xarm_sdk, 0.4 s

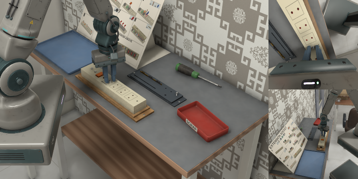R 324 269 63, 0 0 -100, -93 -38 0, 16. Base. Camera 434 -976 951, -1 80 -60, 100 1 -1
arm.set_servo_cartesian([323.8, 269.2, 63.3, -179.9, 0.0, -67.8])
arm.set_gripper_position(124)
base.move(0.0, 0.0, 0.0)

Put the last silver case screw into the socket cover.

arm.set_servo_cartesian([333.9, 268.3, 75.1, -180.0, -0.1, -62.7])
base.move(0.1, 0.0, 0.0)
